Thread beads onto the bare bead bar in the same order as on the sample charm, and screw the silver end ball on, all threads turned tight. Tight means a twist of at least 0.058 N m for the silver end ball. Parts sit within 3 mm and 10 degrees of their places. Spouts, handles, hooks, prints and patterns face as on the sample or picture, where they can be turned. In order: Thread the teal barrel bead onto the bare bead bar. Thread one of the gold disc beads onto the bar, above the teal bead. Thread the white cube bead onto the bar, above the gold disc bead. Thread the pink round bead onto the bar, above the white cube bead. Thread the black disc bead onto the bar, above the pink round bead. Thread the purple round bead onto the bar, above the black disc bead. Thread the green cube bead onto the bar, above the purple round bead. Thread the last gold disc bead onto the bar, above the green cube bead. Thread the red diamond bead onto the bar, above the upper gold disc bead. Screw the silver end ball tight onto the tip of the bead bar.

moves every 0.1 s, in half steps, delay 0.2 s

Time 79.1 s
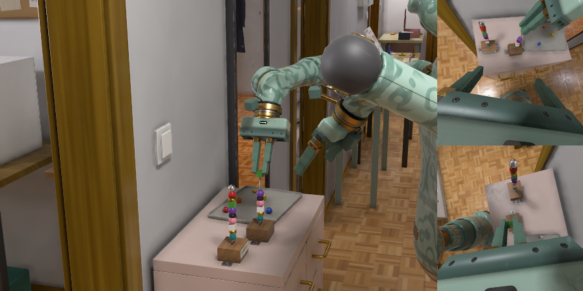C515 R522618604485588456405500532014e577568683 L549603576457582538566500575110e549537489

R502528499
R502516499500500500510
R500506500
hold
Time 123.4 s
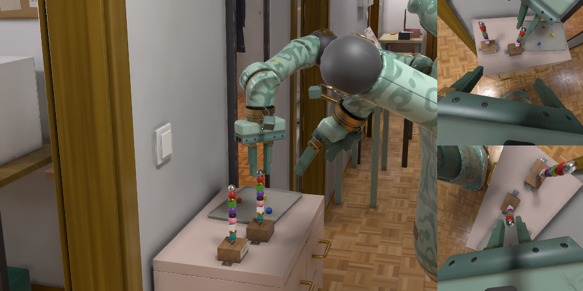C515 R523618606500600500413500452025e567550661 L549603576457582538566500575110e549537489

R500498500500390500500
R500498500502392499500
R500500500501416502500
R502500499500458500500
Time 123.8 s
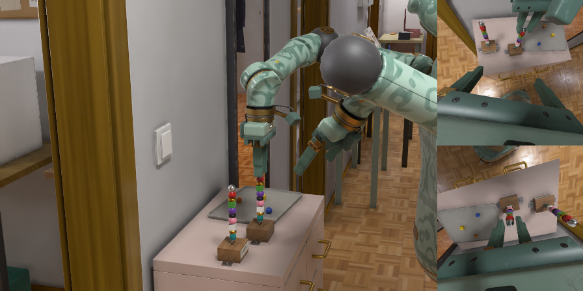C515 R523618606500600500476500403025e567549661 L549603576457582538566500575110e549537489

hold
hold
R502498499500500500487
hold
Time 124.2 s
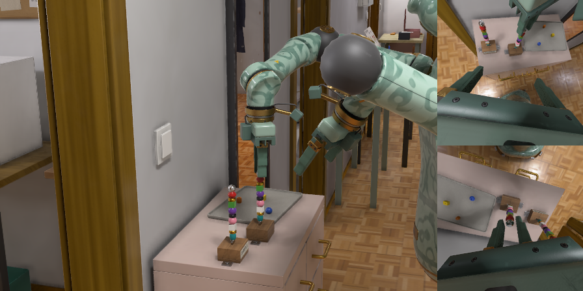C515 R523618606500600500514500401025e567548661 L549603576457582538566500575110e549537489

hold
hold
R500500500500526500500
R500500500500568500495
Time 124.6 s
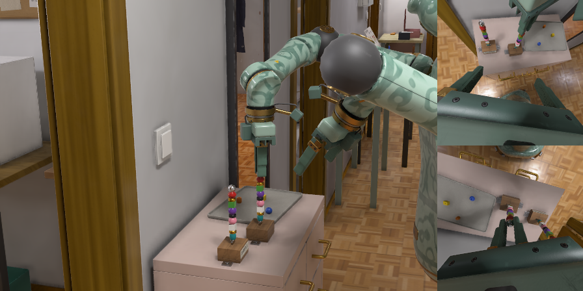C515 R523618606500600500514500401016e567548661 L549603576457582538566500575110e549537489

R501500502500598500504
R501500502500608500500
R503500501500610500500
R503500501500610500500
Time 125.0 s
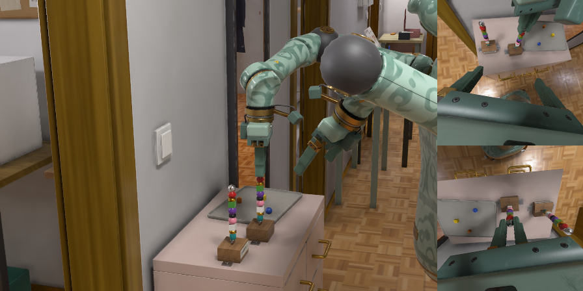C515 R523618605500600500472500404016e567549661 L549603576457582538566500575110e549537489

R502500499499610498500
R500500500499610498500
R503500501499610498500
R503500501500610500500
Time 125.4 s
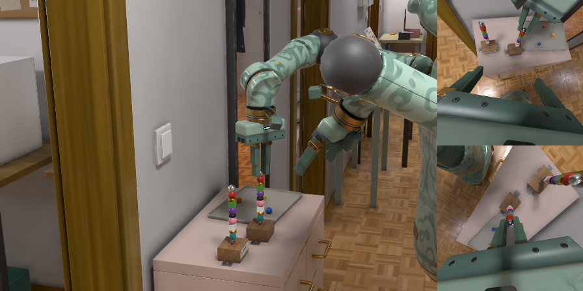C515 R523618606500600500410500455016e567550661 L549603576457582538566500575110e549537489

R503500501499610498500
R502500499499610498500
R502500499499610498500
R502500499499608498500
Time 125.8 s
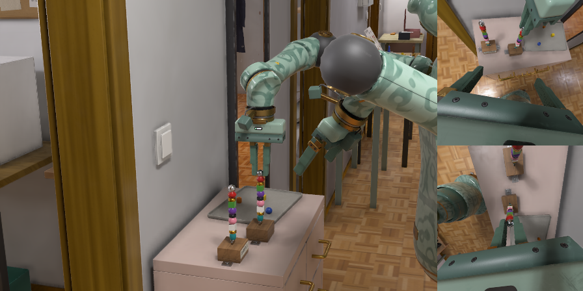C515 R523618606500600500406500535016e567552662 L549603576457582538566500575110e549537489

R502500499497610499500
R502500499498610501500
R502500499500608500500
R502500499499610498500
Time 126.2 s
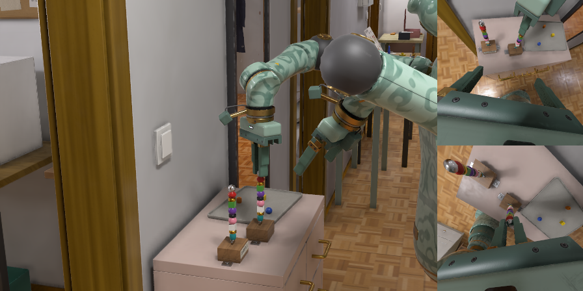C515 R523618606500600500462500593016e566554663 L549603576457582538566500575110e549537489

R502500499497594499500
R502500499498564501500
R502498499500496500500
hold
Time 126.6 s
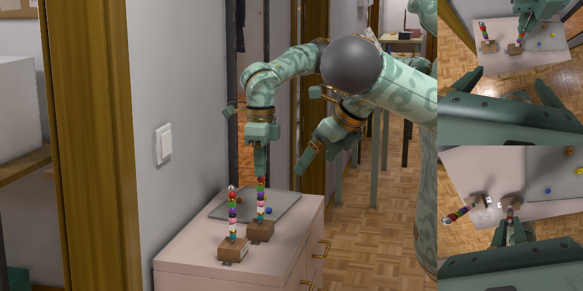C515 R523618606500600500537500593016e566556663 L548603576457582538566500575110e549537489

hold
hold
hold
R501500502500522500500
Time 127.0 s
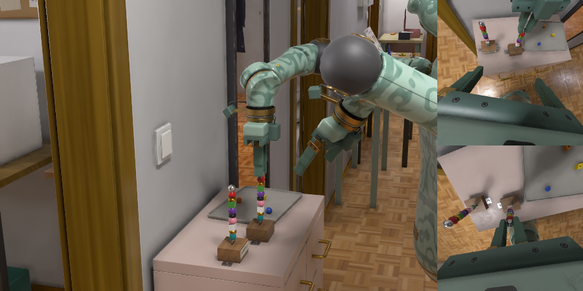C515 R523618605500600500536500593016e566556663 L548603576457582538566500575110e549537489

R501500502500542500500
R500498500500546500500
R502498499500538500500
R502498499500522500500
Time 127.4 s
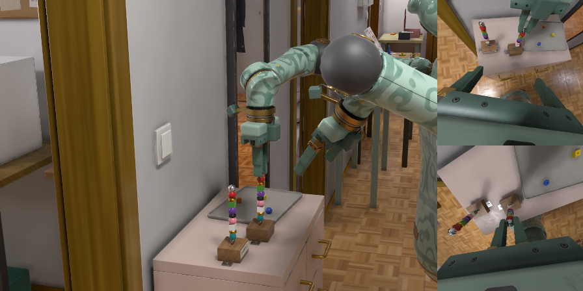C515 R523618606500600500553500585016e566557663 L549603576457582538566500575110e549537489

hold
hold
R502498499500500500525
hold
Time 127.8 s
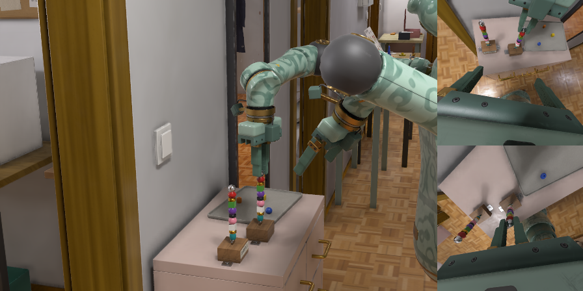C515 R523618606500600500564500577016e566557663 L548603576457582538566500575110e549537489

hold
hold
R501498502
R501484502
R503466501
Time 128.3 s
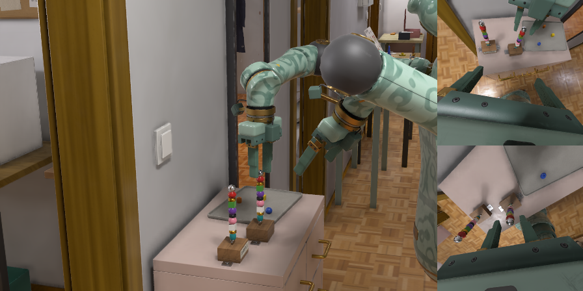C515 R523618605500600500564500577041e566557663 L549603576457582538566500575110e549537489

R509444503
R519430511
R543440524
R561460534
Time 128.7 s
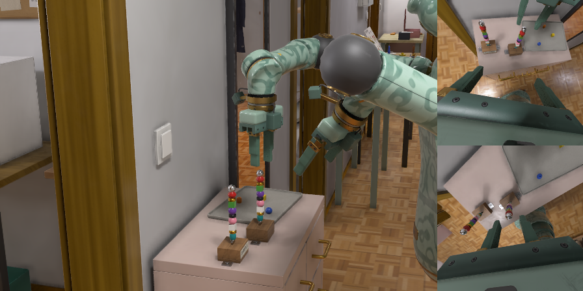C515 R524609606500600500564500577041e567553664 L548603576457582538566500575110e549537489

R562478536
R552486531
R538492521
R523496513
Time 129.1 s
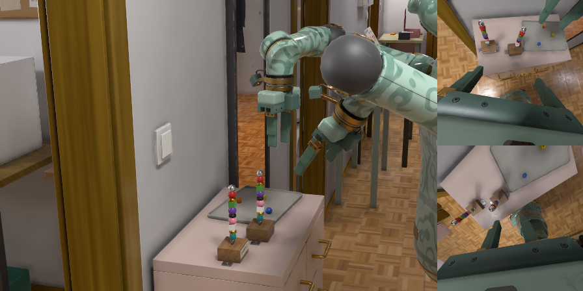C515 R534602612500600500564501577041e574548673 L549603576457582538566500575110e549537489

R512498507
hold
hold
hold
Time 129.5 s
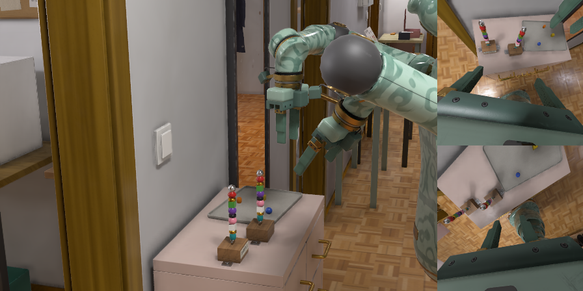C515 R540601616500600500564500577041e577547677 L549603576457582538566500575110e549537489

hold
hold
hold
hold
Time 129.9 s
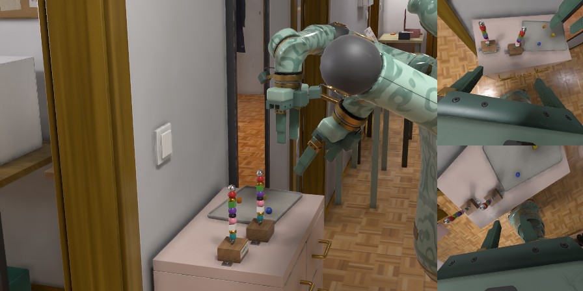C515 R540601615500600500564500577041e577547677 L549603576457582538566500575110e549537489

hold
hold
hold
hold
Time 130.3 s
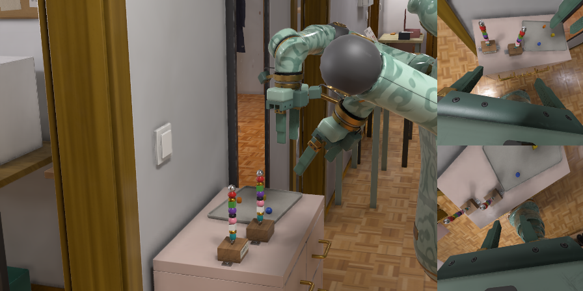C515 R540601615500600500564500577041e577547677 L549603576457582538566500575110e549537489

done
